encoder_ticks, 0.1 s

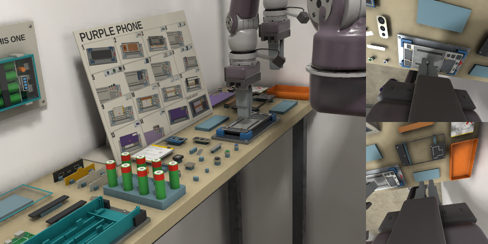R joints 12 18 21 117 0 24 -12, 370 -257 127, -1 0 -100, 0 -100 0, 12. L joints -37 40 14 105 -2 20 39, 364 -37 51, 0 1 -100, 1 -100 -1, 6. Torso joints 770. Base. Camera -137 954 394, 54 -78 -31, -83 -55 -7
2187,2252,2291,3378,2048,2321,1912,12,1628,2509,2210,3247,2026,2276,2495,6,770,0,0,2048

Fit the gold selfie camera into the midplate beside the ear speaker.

2187,2253,2291,3378,2049,2321,1910,12,1576,2560,2183,3163,2042,2331,2531,0,770,0,0,2048
